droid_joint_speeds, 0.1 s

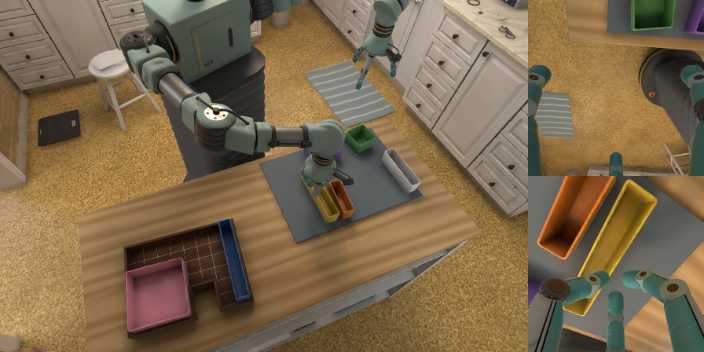R joints 90 6 -100 63 -115 97 -44, 586 -6 97, -1 0 -100, -33 -94 0, 17, tips 0 -17 147, 14 8 146, -14 8 146. L joints 107 70 -96 110 -123 120 -76, 424 401 223, 0 0 -100, 26 -97 0, 142, tips 0 82 147, 71 -41 147, -71 -41 147. Torso joints 438. Base. Camera 886 -466 945, -43 36 -83, 65 76 -1

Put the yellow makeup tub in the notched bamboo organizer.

[0.00, 0.00, 0.00, 0.00, 0.00, 0.00, 0.00, 0.88, 0.000, 0.000, 0.000, 0.000, 0.000, 0.000, 0.000, 0.000, 0.000, 0.00, 0.00, 0.00, 0.00, 0.00, 0.00, 0.00, 0.00, 0.000, 0.000, 0.000, 0.000, 0.000, 0.000, 0.000, 0.000, 0.000, 0.000, 0.000, 0.000, 0.00]
